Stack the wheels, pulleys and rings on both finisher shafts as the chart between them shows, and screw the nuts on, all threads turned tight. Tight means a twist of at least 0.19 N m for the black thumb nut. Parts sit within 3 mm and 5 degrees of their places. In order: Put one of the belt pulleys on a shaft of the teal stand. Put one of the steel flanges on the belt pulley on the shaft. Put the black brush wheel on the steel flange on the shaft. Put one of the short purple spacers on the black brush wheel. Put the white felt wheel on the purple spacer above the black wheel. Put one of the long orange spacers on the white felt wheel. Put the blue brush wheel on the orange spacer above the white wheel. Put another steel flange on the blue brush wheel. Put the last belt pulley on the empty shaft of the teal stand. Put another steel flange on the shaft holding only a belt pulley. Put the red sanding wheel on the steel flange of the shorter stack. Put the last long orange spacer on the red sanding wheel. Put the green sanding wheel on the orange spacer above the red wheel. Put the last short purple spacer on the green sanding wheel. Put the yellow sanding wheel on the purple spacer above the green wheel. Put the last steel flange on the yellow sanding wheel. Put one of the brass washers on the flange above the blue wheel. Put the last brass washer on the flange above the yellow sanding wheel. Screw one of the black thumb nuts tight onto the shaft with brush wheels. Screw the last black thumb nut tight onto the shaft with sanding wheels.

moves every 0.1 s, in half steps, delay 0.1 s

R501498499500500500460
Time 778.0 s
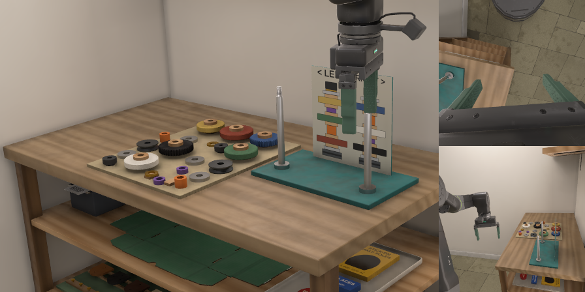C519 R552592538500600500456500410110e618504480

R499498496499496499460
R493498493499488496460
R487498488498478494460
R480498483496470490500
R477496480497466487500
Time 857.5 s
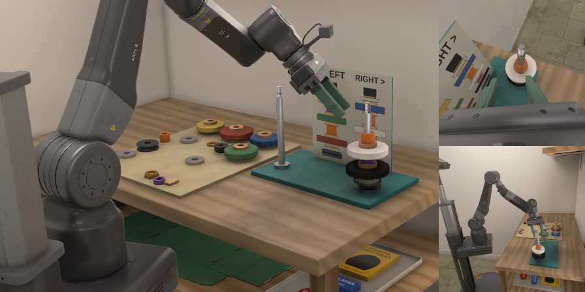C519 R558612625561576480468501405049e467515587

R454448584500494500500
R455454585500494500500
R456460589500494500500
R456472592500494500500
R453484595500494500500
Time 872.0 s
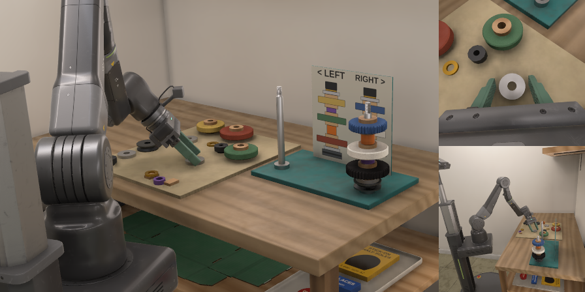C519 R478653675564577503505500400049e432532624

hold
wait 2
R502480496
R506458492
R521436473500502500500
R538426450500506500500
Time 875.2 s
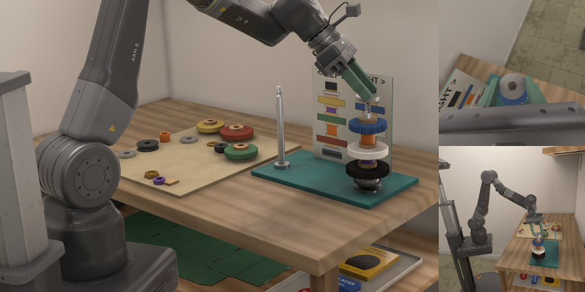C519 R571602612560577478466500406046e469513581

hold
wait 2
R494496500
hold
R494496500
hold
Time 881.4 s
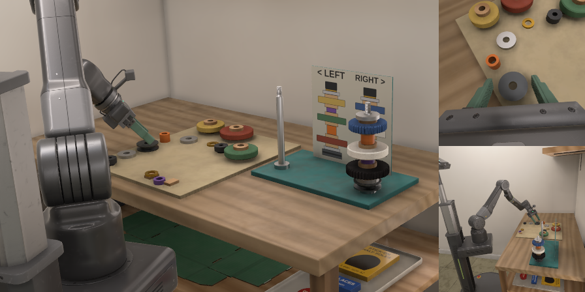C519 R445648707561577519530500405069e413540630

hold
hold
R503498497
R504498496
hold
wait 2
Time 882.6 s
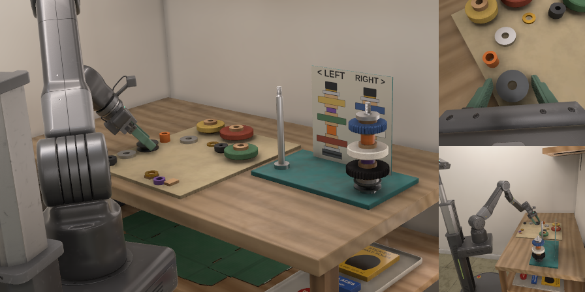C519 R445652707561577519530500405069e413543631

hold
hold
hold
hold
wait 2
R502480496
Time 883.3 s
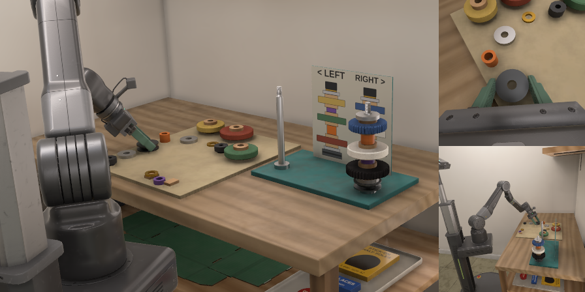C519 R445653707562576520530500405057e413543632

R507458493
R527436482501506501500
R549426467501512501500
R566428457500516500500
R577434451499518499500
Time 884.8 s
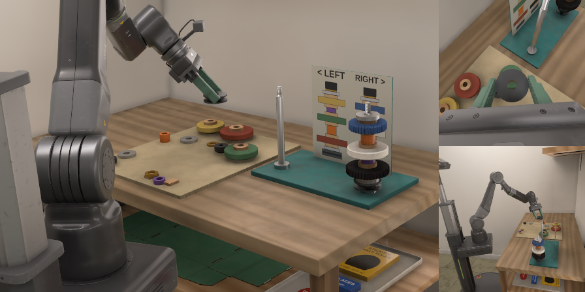C519 R495614677564577495492500400057e438518606

R580456445500518497500
R578458449500518500500
R574462451500518500500
R571466453499518499500
R565474456499516499500
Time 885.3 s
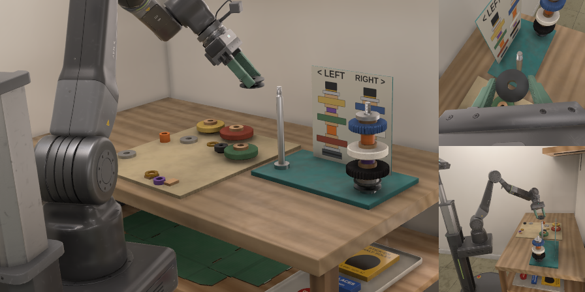C519 R516603663562577484475500403057e446515599

R557484462500514500500
R536500474
R518512487501504499500
R503510495
R499504499
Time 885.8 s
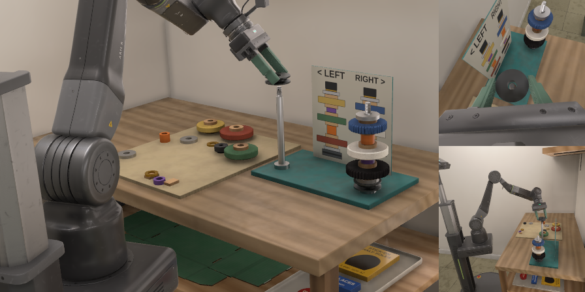C519 R529601655560577478465500406057e452516598

hold
hold
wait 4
R497498500
hold
hold
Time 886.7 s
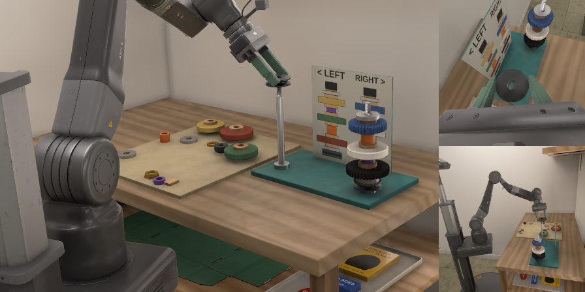C519 R529602656560577478465501406057e452516598

hold
R500500497
R502504496
R504506496
R503508497
R499508499
R497510497
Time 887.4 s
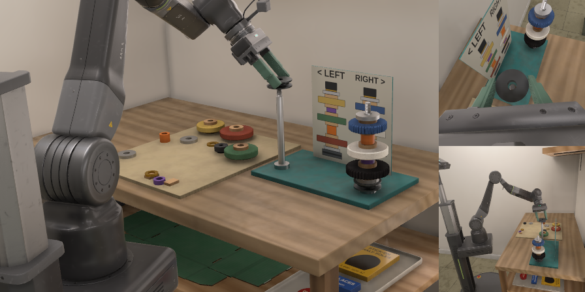C519 R530603655560577478465501406057e453516599

R497510497
R499510499
R500508500
R499508499
R499508499
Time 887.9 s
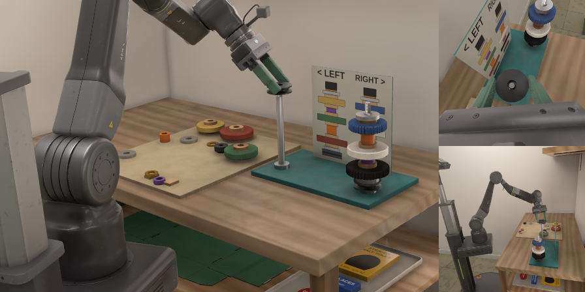C519 R529607655560577478465500407057e453517600

R499510499
R499510499
R499510496
R499508496
hold
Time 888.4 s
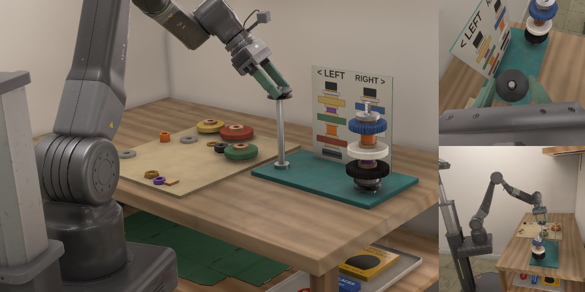C519 R529609655560577478465501406057e454518601

hold
R499498499
hold
R499504499
R499516499
R499530499
R500542497
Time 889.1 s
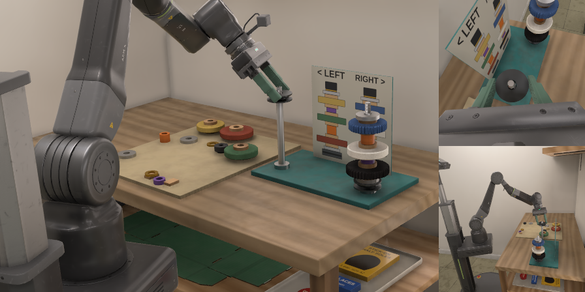C519 R529612655560577478465501406057e454518602

R500554497
R499566499
R499572499
R499572499
R500572497500500500500
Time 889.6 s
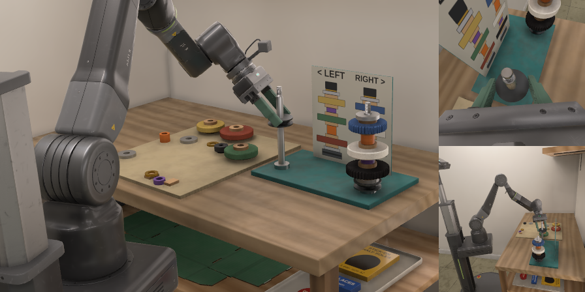C519 R529627655560577477465500407057e457524609

R500572497
R499566499
R499552499
R499538496
R499524499500500500500
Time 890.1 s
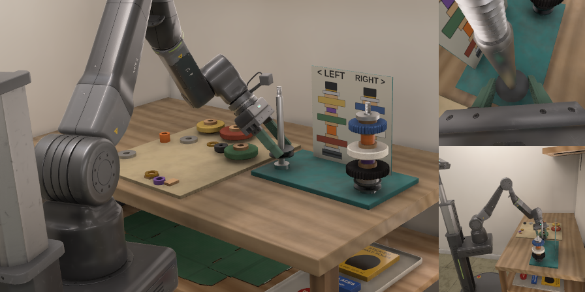C519 R529645655560577477464500407057e462532618

R499514499500500500511
R499506499
R500502497
hold
hold
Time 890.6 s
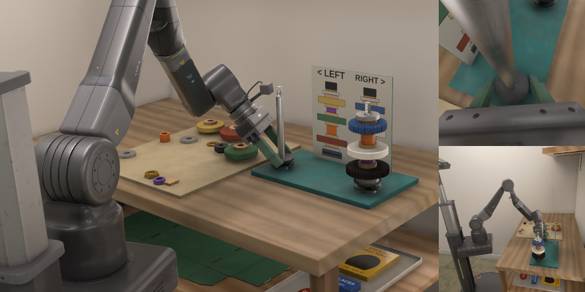C519 R529650655560577477464500407068e463534620

hold
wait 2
R481486506
R464474516500498500491
R440466537500494500500
R426468558500488500500
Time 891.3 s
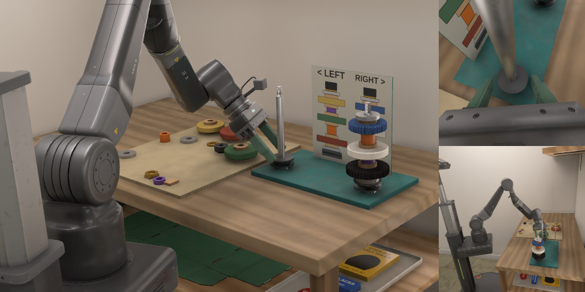C519 R524646658560577478466500406068e460533619

R419474575500484500500
R420480582500482500500
R423488585500480500500
R424494586500478500500
R425498588500476500500
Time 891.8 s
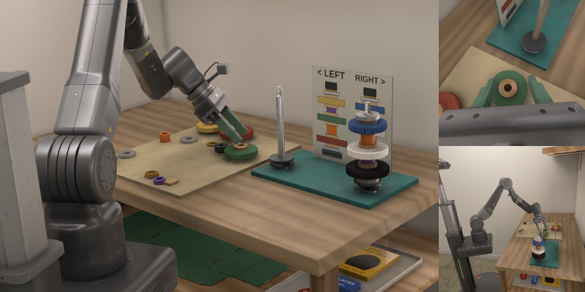C519 R503641679563576488481500402059e446533623

R427498589500476500500
R430500586501478501500
R433502584501478501500
R436506578500478500500
R438510574500480500500
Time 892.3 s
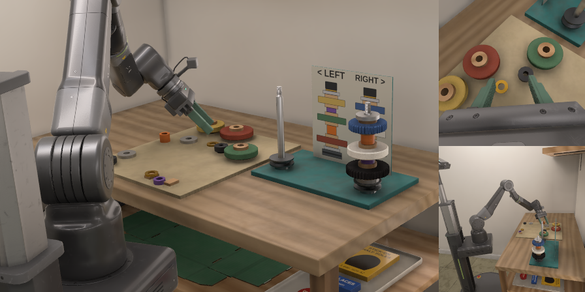C519 R484641702564577501502500400059e435539630

R445516568501482501500
R454522557501484501500
R469530538500488500500
R485534519
R494522505
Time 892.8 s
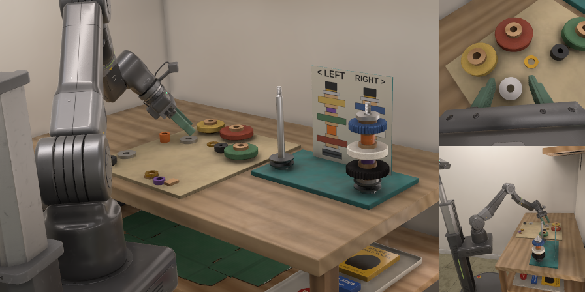C519 R472648717564577509515499401059e428548638

hold
hold
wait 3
R503498497
R504496496
hold
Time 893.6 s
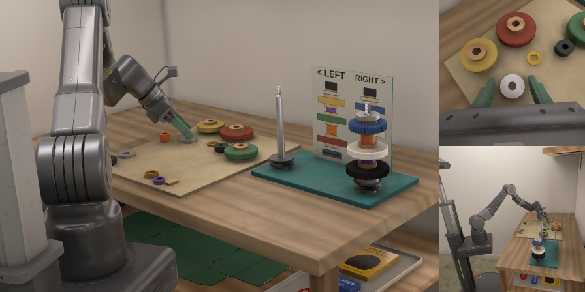C519 R472650718564577509516499401059e427551639

hold
hold
R500506497
R501514499503498500500
R501516499
R500510497500500500479
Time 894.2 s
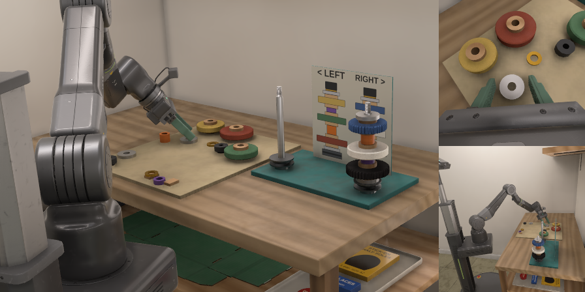C519 R472651718564576510516500401059e427551639

R500504497
R500502497
hold
hold
hold
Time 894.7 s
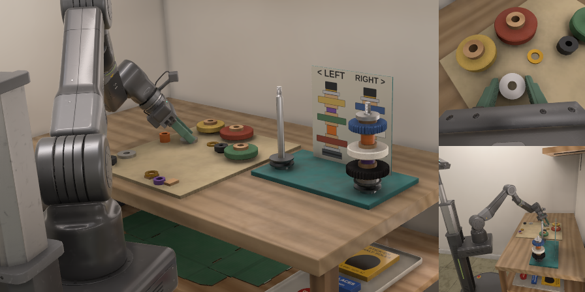C519 R472653717564576510516500401047e427552640

hold
R503480497
R506458492
R520434477501506501500
R536424460500510500500
R552422444500514500500
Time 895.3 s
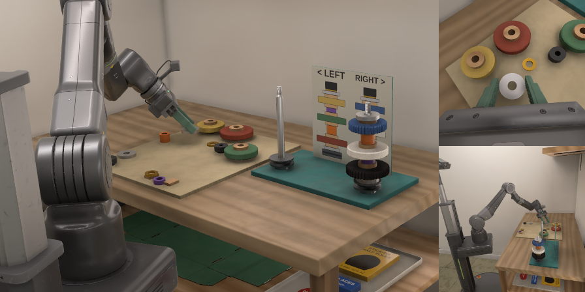C519 R475643715563577509514500401047e428547636

R558430435500516500500
R561436430500516500500
R562440429500516500500
R565444429500518500500
R565446429499518499500
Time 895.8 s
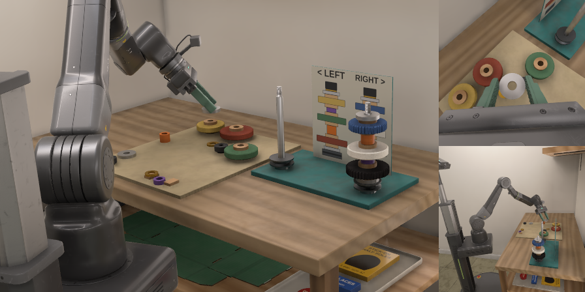C519 R490626697564577500500501400047e436532624

R565446426499518499500
R564446424500518500500
R565446426500518500500
R564448427500516500500
R561450430499516499500
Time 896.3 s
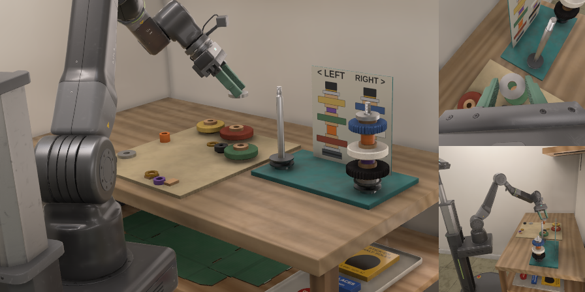C519 R508612678563577489483500401047e443522611

R559452431499516499500
R558458435500516500500
R553462437501516499500
R549470441500514500500
R543478449499512499500
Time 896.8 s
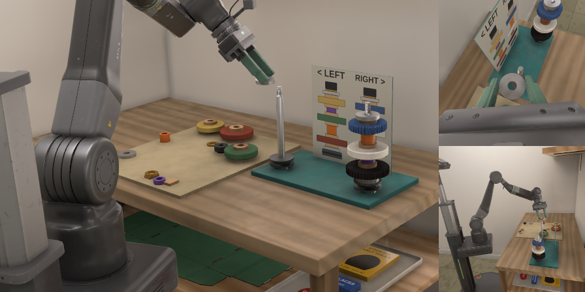C519 R524601661561577481469500405047e449516601

R529496466499508499500
R512512484
R503512495500502500500
hold
hold
